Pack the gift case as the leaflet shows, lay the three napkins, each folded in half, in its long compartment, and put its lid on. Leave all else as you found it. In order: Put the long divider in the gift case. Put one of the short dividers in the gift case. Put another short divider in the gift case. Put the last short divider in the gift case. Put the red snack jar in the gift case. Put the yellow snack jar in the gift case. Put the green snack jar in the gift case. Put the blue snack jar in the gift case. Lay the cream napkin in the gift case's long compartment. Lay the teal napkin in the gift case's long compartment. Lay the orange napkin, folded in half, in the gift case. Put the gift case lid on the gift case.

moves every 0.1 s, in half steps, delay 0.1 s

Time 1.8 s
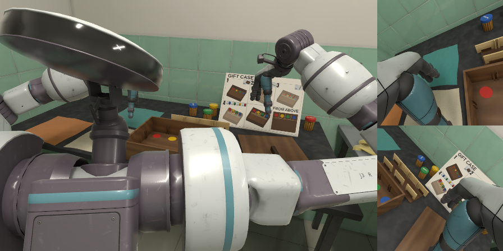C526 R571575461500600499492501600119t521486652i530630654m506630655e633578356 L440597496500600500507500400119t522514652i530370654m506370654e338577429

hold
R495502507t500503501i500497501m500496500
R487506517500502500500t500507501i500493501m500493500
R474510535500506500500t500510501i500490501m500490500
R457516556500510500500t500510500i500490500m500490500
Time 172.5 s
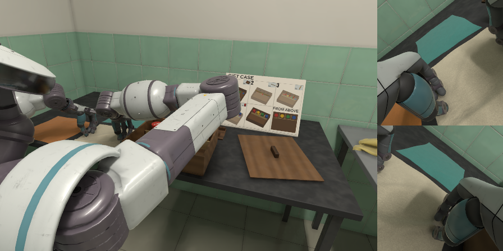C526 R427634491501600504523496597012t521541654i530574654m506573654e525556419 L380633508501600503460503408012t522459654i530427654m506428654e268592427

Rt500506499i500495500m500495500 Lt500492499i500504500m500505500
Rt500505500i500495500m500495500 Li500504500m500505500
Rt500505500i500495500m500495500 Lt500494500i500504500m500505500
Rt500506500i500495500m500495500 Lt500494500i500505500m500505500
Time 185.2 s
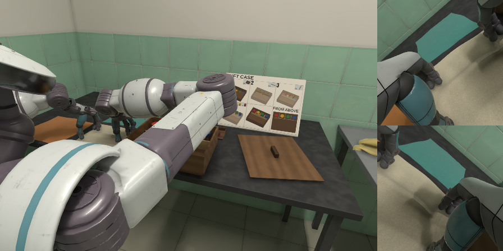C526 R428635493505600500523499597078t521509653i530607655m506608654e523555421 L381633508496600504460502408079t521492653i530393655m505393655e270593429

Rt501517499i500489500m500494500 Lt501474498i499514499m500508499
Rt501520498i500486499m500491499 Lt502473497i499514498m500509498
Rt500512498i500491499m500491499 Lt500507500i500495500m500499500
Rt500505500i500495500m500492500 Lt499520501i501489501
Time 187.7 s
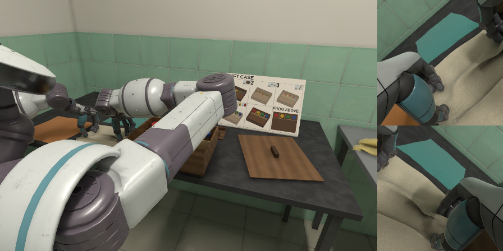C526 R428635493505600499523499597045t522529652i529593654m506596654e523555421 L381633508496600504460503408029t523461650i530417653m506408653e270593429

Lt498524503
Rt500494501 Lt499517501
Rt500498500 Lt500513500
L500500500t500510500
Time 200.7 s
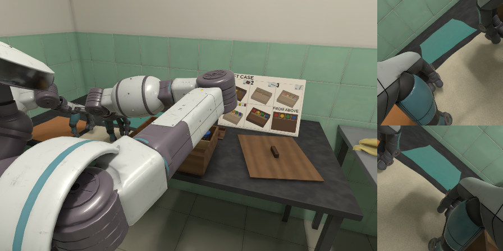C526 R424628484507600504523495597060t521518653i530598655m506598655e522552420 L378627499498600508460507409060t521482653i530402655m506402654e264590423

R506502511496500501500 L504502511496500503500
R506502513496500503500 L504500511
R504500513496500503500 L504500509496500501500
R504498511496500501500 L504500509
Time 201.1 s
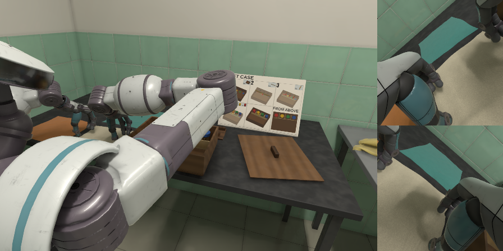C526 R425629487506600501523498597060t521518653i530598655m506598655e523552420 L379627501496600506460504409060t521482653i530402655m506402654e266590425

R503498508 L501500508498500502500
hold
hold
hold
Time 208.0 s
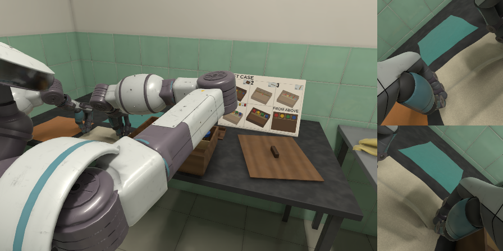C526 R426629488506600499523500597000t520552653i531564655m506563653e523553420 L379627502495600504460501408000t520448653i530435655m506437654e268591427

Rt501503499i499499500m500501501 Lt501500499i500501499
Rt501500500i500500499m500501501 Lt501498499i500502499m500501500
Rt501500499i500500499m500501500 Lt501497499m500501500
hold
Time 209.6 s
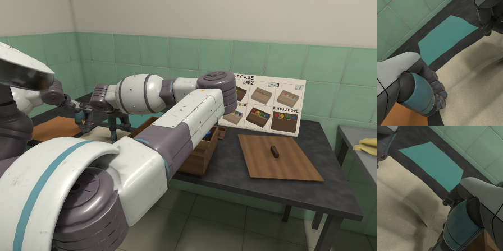C526 R426629488506600499523500597085t521486652i522628653m509554593e523553420 L379627502495600504460502408000t520449653i530435655m506437654e268591427

Lt499531505i497460504m502515470
Lt497546502i496451499m502512450
Lt502542498i495460495m502502455
Lt502533496i494474494
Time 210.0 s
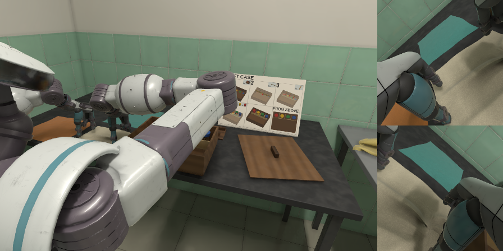C526 R426629488506600499523500597086t521486652i522630653m509554593e523553420 L379627502495600504460501408046t519486657i527389658m508452611e268591427

Lt502522495
Lt500512497m500498496
Lm500498496
R500500500498500502500 L500500500500500498500t500494501i500502501m500498497
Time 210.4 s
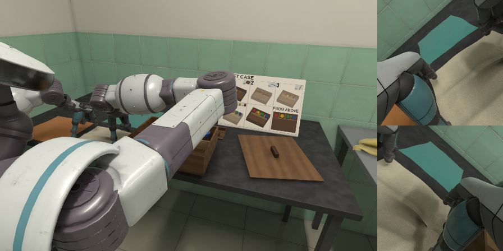C526 R426629488506600499523500597086t521486652i522630653m509554593e523553420 L379627502495600504460502408085t521514652i522370653m509447595e268591427

R500504500495500505500 L500502500499500496500t500489502i499506502
R502508498491500508500 L498504500499500494500t500488501i499508502
R501512496490502510500e513508494 L498508500497500492500t500490500i500510501
R499514496488502512500 L498508500497500492500t500490500i500510500
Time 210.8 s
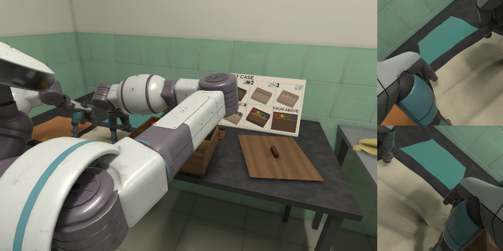C526 R426630487502600495523505597086t521486652i522630653m509554593e524554420 L379627502498600503460502408070t521502654i521378655m509446593e267591426

R498514498 Lt500490500i500510500
R500512498 L500504500500500498500t500489500i500509500
R500510498 Lt500489500i500510500
R500508500 L500504500t500490500i500510500
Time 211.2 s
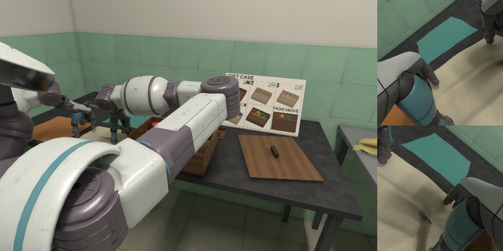C526 R426632487498599490524510597086t521486652i522630653m509554593e525556419 L379629502501600502460502408050t521489654i521391655m509446593e266591425

R500506500 Lt500491500i500510500
R500504500 L500502500t500492500i500510500
Lt500502500i500501500
Lt501490498i501512498m500500498
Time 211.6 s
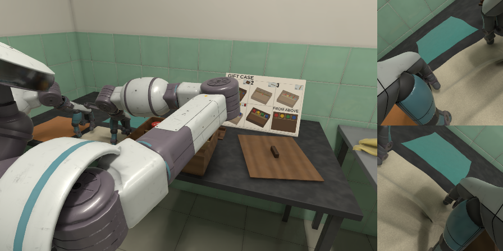C526 R425633487498599490524510597086t521486652i522630653m509554593e525557419 L379629502501600502460502408033t521478654i521404655m509446593e266591424

Lt500500499i500503500m499500500
Lt500498500i500503500
Lt500490499i501510499m500500499
R500500502 Lt500502501i500501500m500499500
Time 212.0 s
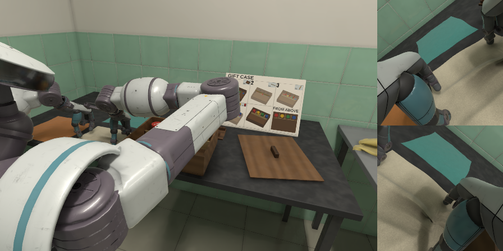C526 R425633487498600490524510597086t521486652i522630653m509554593e525557419 L379629502501600502460502408028t521476653i522409655m508446593e266591424

R501502504 Lt500502500i500498500m500500501
R501502508 Lm500500501
R502502510 Lt500501500
R504500513
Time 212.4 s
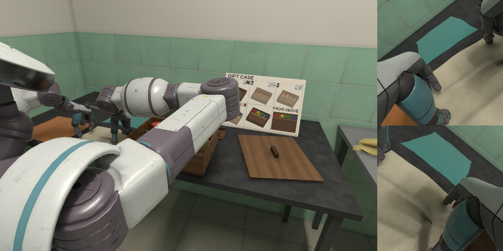C526 R426634488498600490524510597086t521486652i522630653m509554593e525558419 L379629502501600502460502408027t521475653i522410654m508446593e266591424

R504500513
R505500515
R503500516
R503500516
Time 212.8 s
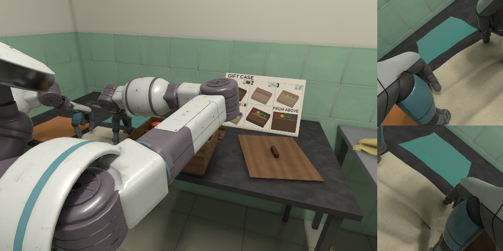C526 R427634491498599490524510597086t521486652i522630653m509554593e525558420 L379629502501600502460502408028t521475653i522409654m508446593e266591424

R502500514
R505500515e500498500
R505500515e498494500
R505500515
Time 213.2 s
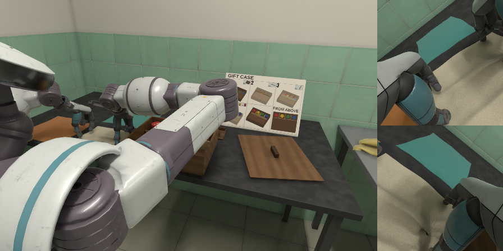C526 R427634494498599490524510597086t521486652i522630653m509554593e524559420 L379629502501600502460502408028t521475653i522409654m508446593e266591424

R502500514
R502500512
R502500510
hold
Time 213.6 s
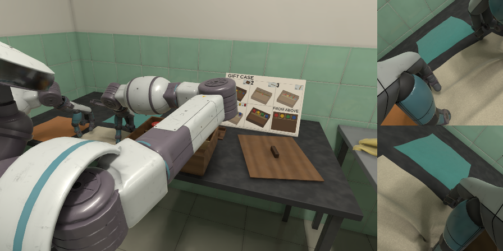C526 R428634496498599490524510597086t521486652i522630653m509554593e524558421 L379629502501600502460502408028t521475653i522409654m508446593e266591424

hold
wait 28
R500496500
R500492498
R498490490
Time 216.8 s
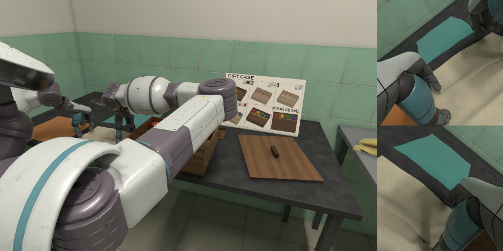C526 R428633497498600490524510597086t521486652i522630653m509554593e524558421 L379629502501600502460502408028t521475653i522409654m508446593e266591424

R496490480
R492492469
R489496463e505490495
R489500463e505490495
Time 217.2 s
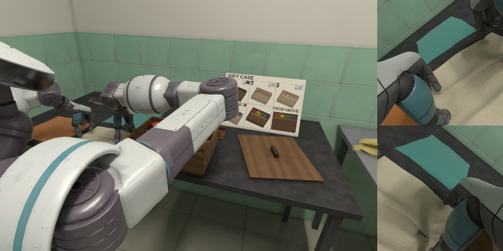C526 R427632493498600490524510597086t521486652i522630653m509554593e525557420 L379629502501600502460502408028t521475653i522409654m508446593e266591424

R493502471
R495506485498500500500
R499510494
R500510500
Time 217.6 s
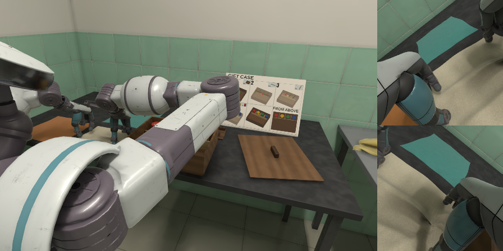C526 R426632487498600490524510597086t521486652i522630653m509554593e525557419 L379629502501600502460502408028t521475653i522409654m508446593e266591424

R500508500
R500506500
R500504500
hold
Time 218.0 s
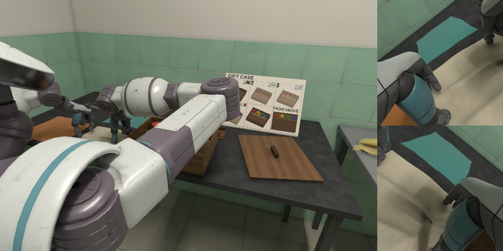C526 R426634487497599490524510597086t521486652i522630653m509554593e525558419 L379629502501600502460502408028t521475653i522409654m508446593e266591424

hold
R500502502
R501502504
R501502508i499500500
R504502511
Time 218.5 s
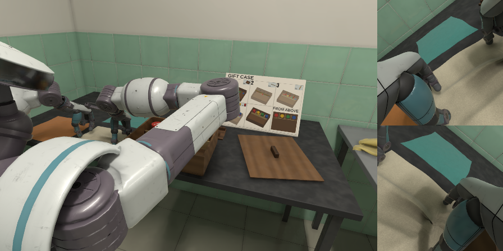C526 R426634488497599490523510597085t521486652i522629653m509554593e525558419 L379629502501600502460502408028t521475653i522409654m508446593e266591424

R505500515
R505500515
R503500516
R502502514
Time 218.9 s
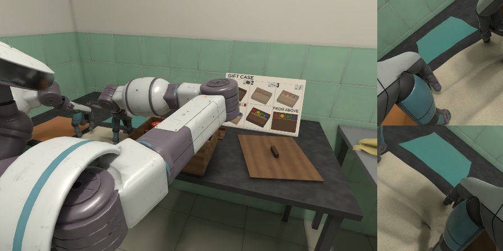C526 R427634491497599490524510597085t521486652i521629653m509554593e525558420 L379629502501600502460502408028t521475653i522409654m508446593e266591424

R503502516i501501500
R505500515e494496503
R505502515e498492500
R505502515e500498500
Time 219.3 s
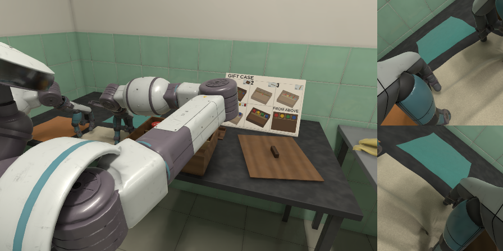C526 R427634494498599490524510597085t521486652i522629653m509554593e524558420 L379629502501600502460502408028t521475653i522409654m508446593e266591424

R505502515
R505502515i500502499
R504502513
R502502510
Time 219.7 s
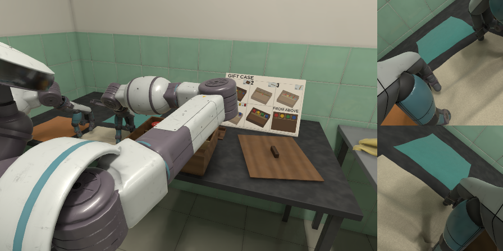C526 R428634497497599490523510597084t521486652i522627654m509554593e524558420 L379629502501600502460502408028t521475653i522409654m508446593e266591424

Ri500506498
Ri500508497
hold
Ri500505498
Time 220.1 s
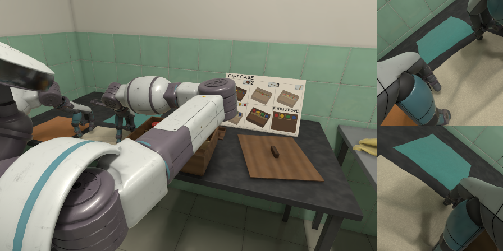C526 R428634497497599490523510597085t521486652i522628653m509554593e524559421 L379629502501600502460502408028t521475653i522409654m508446593e266591424

Ri500506498
hold
hold
hold
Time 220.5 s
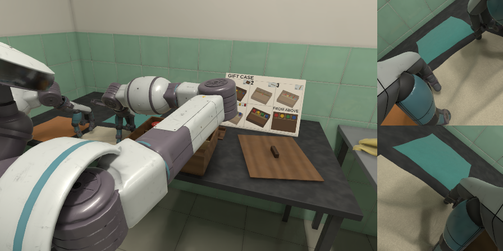C526 R428634497497599490523510597087t521486652i522633652m509554593e524559421 L379629502501600502460502408028t521475653i522409654m508446593e266591424

R500496500i501500500
R500492500i500499500 L502502500
R500484500i500498501
R500480500t500506502i499498501 L504504499498500500500
R499482496t500510501i499496501
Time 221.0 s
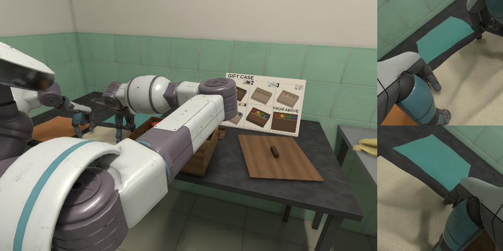C526 R428632497497599490524510597085t521486652i522629653m509554593e524558421 L379629502501600502460502408028t521475653i522409654m508446593e266592425

R499490494502500500500t500512501i500492502 L502502500
R499496492t500511500i500491501
R497498492504500499500t500510500i500493500
R496498491t500510500i500495498
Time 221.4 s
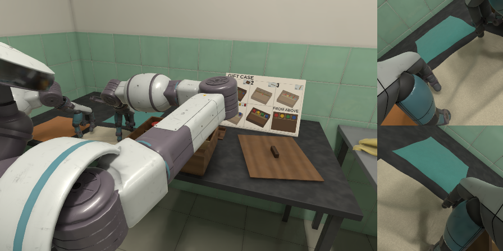C526 R428630496498600491524509597066t521500653i522617656m509554593e524557420 L380630502501600501460501408028t521475653i522409654m508446593e266592425

R496498491504500499500t500511500i500497498
R498498490t500511500i500496499
R498500490502500500500t500510500i500494500e500488498
R498500490502500498500t500509500i500491500e502490498
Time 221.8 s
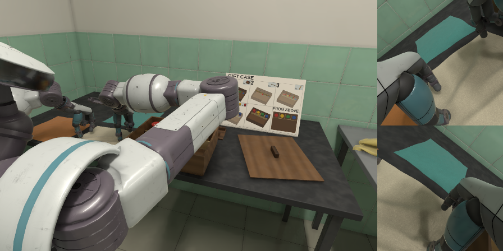C526 R428630495498600493524507597049t521513653i522611655m509554593e525557420 L380630502501600501460501408028t521475653i522409654m508446593e266592425

R496498491504500497500t500509500i500490500
R496500491504500499500t500501500i500489500
R498500490t500501500i500489500
R499500492502500500500t500502500i500495500
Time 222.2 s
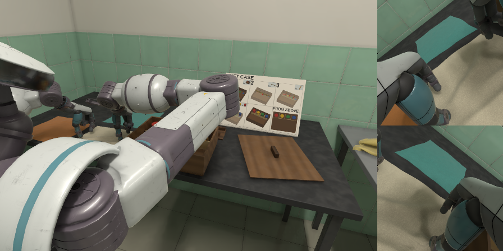C526 R427629493499600496524504597034t521522653i522599655m509554593e525555419 L380630502501600501460501408028t521475653i522409654m508446593e266592425

R499498492504500499500i500496500
R498498490i500496499
R498498490502500500500t501510498i502487498m500500498
R498500490502500500500t500502500i500498500m500501500
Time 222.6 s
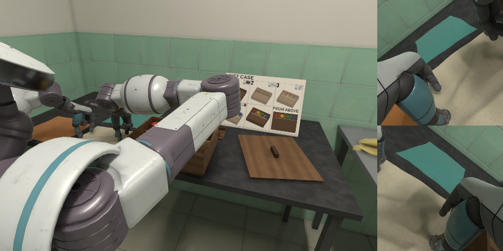C526 R427629491499600498524502597028t521524653i522591655m509554593e526555419 L380630502501600501460501408028t521475653i522409654m508446593e266592425

R497500492504500499500t500498500i500504501m500500501
R499500492i499506501
hold
R500500498
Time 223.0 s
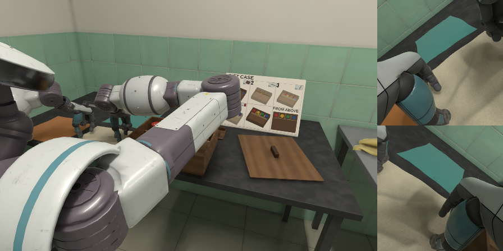C526 R426629489499600500524500597027t521525653i522590655m509554593e526555419 L380630502501600501460501408028t521475653i522409654m508446593e266592425

hold
hold
R500504500 L500502500
R500510500 L500506500
R500516500 L500510500
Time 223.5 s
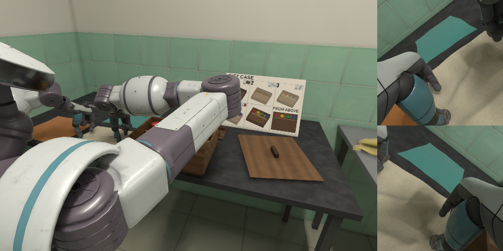C526 R426629489499600500524500597027t521525653i522591655m509554593e526555419 L380630502501600501460501408028t521475653i522409654m508446593e266592425

R500520500e496504503 L500510500
R500520500 L500510500
R500514500 L500510500
R500510500 L500510498
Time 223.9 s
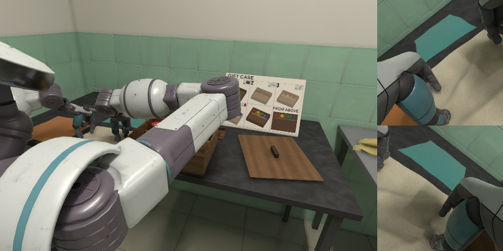C526 R426633489499600500524500597027t521525653i522591655m509554593e526557419 L380632502501600501460501408028t521475653i522409654m508446593e266592425

R500508500 L500508500
R500506500 L500506500
R500504500 L500506500
hold
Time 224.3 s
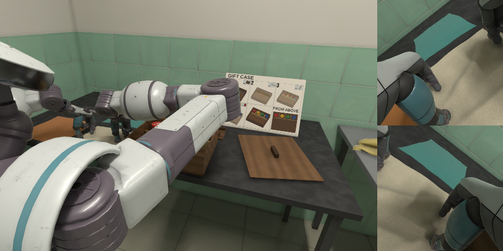C526 R426635489499600500524500597027t521525653i522591655m509554593e526558419 L380633502501600501460501408028t521475653i522409654m508446593e266593424

Ri500501500
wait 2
Rt500501500i500499500 Li499499500
Rt501508499i501491499m500500498 Lt501490499i501508499m500500498
Rt501517497i502483497m500499496 Lt502480496i503518496m500501496
Rt502521496i503479495 Lt503472494i504525494
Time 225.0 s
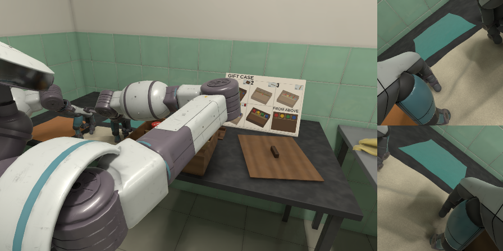C526 R426635489499600500524500597020t522529652i523586654m509554592e526558419 L380633502500600501460501408022t521472653i523414654m508446592e266593425

Rt501512498i502489498m500500496 L500502502t501482496i502516497m500500496
Rt500502500i500499500m500500496 Lt498517503i497484504m500500503
Rt498483504i497518504m500500503 Lt498524505i496477505m500500503
Rt498483503i497518503m500500503
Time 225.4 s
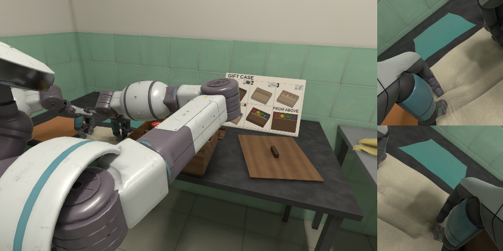C526 R426635489499600500524500597000t523543650i525573652m509553587e526558419 L380634502501600501460501408008t522462651i524422653m509447590e266593424

Lt500510501i499490501m500499502
Rt500493500m500501503 Li500497500
Rt500494500 L500500500t500506501
R500500500t500495501 Li500501500
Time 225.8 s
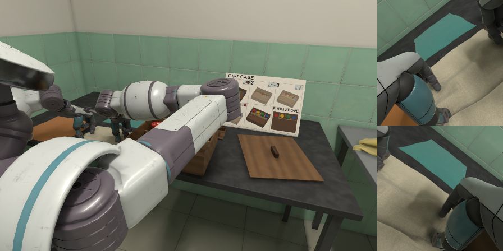C526 R426635489499600500524500597023t521528653i522589654m509554591e526558419 L380633502501600501460501408027t521473653i522408655m509446593e266593425

Li500502500
L500502500t500501500
Li500502500
R500502500 Lt499500500
R500504500498500500500 L500504500498500500500t500499500
R498506500494500501500t500499500 L500506500496500503500
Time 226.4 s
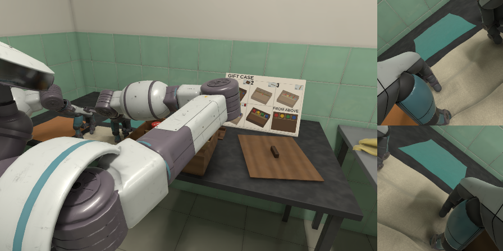C526 R426635489499600500524501597026t521526653i522589654m509554593e526558419 L380633502501600501460501408028t521476654i522410655m509446593e266593425

R498508502494498501500 Lt500499500
R498508502494498501500t500501500 L500508502t500498500
L498508502498500500500
hold
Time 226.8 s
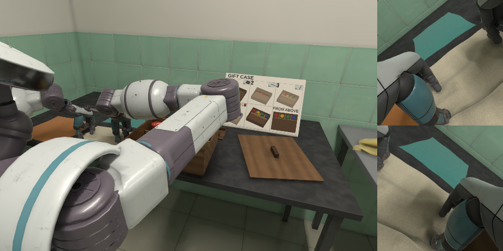C526 R426634489499600496523504597026t521525653i522589654m509554593e526558419 L380633502500600500460500408026t521475654i522411655m509446593e267593425

Rt500501500i500500501
hold
R498510500500500500500
R498508498504500499500 L498506500500500500500
R498506498506500499500 L498504500502500500500
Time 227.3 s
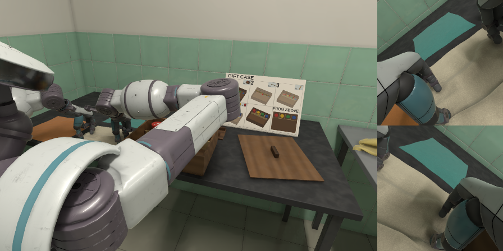C526 R426634489499600498524502597025t521527653i522589655m509554593e526558419 L380633502500600500460500408026t521474654i522411655m509446593e267593425

L498504500502500500500
hold
hold
Rt501500500 Lt500499499
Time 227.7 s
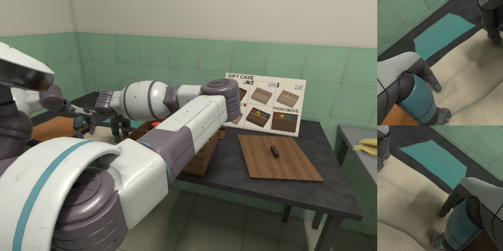C526 R426634489499600500523500597025t521527653i522590655m509554593e526558419 L380633502500600501460501408026t522474654i522411655m509446593e266593425

Rt501503500i501495500 Lt499496500i500503500
Rt501505500i501493500 L500504500t500495500i501505500
Ri501492500
Rt500505500i501491499 Lt500494500i500505500
Rt500504500i501490499 Li500505500
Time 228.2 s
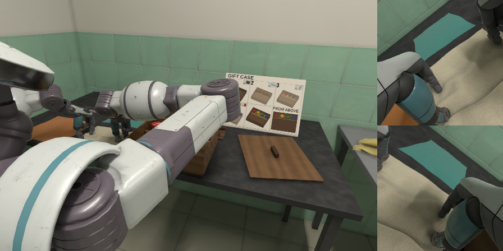C526 R426634489499600500524500597019t522531653i522587656m509554593e526558419 L380633502500600501460501408022t521472654i523414655m509446593e266593425

Rt500504500i501491499 Lt500493499i500505500
Rt500504500i501494500 Lt500492499i501506500
Rt500505500i501495500 Li501505500
Rt500506500i501495500 Lt500496500i501506500
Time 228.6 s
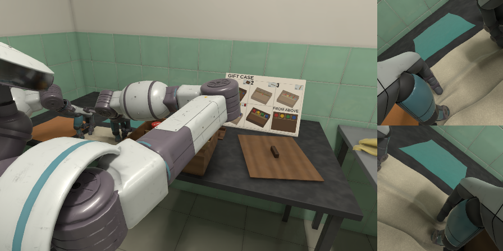C526 R426634489499600500523500597011t521534654i524576655m509554593e526558419 L380633502500600501460501408013t521466653i523420655m509446593e266593425

Rt500507500i501494500 Lt500497500i501506500
Rt500508499i500495500 L500506500t500496500i501508499
Rt500510499i500495500 Lt500496500i501509499
R502506502502500498500t500509499i500494500 Lt500496500i501508499
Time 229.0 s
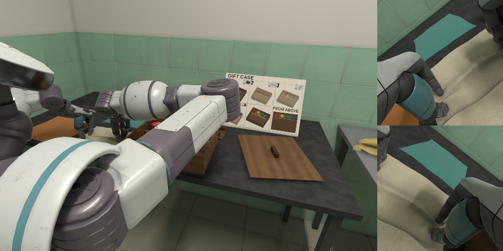C526 R426634489499600499523501597005t521537654i525570655m509554593e526558419 L380633502500600501460501408006t522461653i524424656m509446593e266593425

Rt500508499i501494499 Lt500496500i501508499
R500506502t500507500i501494499 Lt500496500i501508499
Rt500507499 Lt500496500i501508499
Rt500508499 Lt500496500i501508499
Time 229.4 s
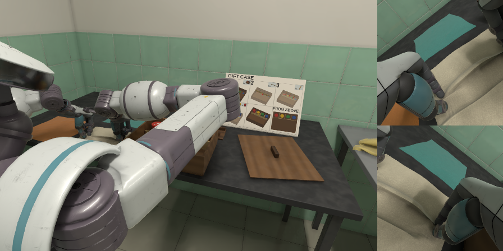C526 R426634489500600500523500597000t522544654i525564655m509554593e525558419 L380633502501600501460502408000t522456653i524429656m509446593e266593425

R500506502t500505499i500499500 Lt499496500i501508498
Rt501509498i501495499m500500499 Lt499495500i501507498
Rt501512497i502491497m500499496 Lt500497499
Lt500493498i501509497m500500497
